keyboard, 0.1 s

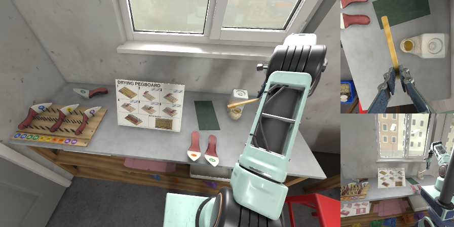R 495 512 569, -1 100 1, 1 -1 100, 13. Base. Head 6 49. Camera 762, 0 75 66, 100 0 0

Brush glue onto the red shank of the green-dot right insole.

> d3 r7 w7 q1 l1 x3
